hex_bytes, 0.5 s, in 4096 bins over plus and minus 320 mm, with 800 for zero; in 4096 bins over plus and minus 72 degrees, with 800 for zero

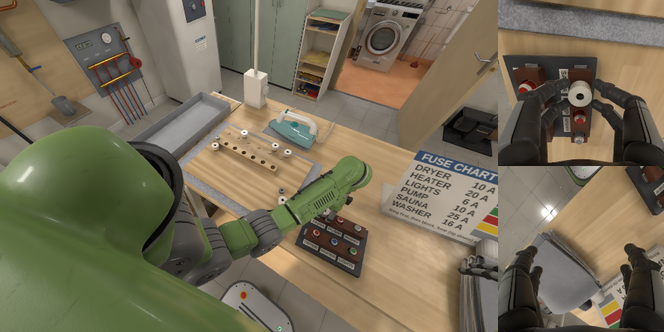R 591 563 23, 0 100 1, -29 -1 96, 126, tips 18 -74 147, 18 74 147, -18 74 147, -18 -74 147. L 289 698 317, 0 100 0, 49 0 87, 33, tips 19 25 147, 18 -25 147, -18 -25 147, -18 25 146. Base. Head 37 53. Camera 767, 0 80 60, 100 0 0

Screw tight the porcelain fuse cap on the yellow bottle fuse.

8008008008008008000008008008008008008008008008008008008007FF80180380180517CBBE800800800800800800800800800800800800800800800800800
